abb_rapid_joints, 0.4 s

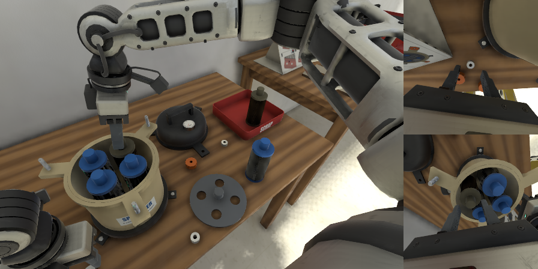R joints 101 23 -100 91 -77 73 -13, 467 -26 203, 4 20 -98, -98 19 0, 48. L joints 98 34 -125 127 76 -62 84, 305 123 59, 0 0 -100, -18 -98 0, 48. Torso joints 370. Base. Camera 111 -39 506, 62 -34 -70, -48 -88 0
T_ROB_R: MoveAbsJ [101.0,23.3,-100.2,91.2,-77.4,72.8,-13.3], vmax, fine, tool0;
T_ROB_R: g_MoveTo 47.8;
T_ROB_L: MoveAbsJ [97.8,33.7,-124.9,126.8,76.3,-62.1,83.9], vmax, fine, tool0;
T_ROB_L: g_MoveTo 47.6;
Set_torso [370.3];
Set_base [0.0,0.0,0.0];

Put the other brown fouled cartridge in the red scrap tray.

T_ROB_R: MoveAbsJ [98.8,23.3,-101.3,91.5,-79.4,70.6,-13.0], vmax, fine, tool0;
Set_base [0.1,0.0,0.0];
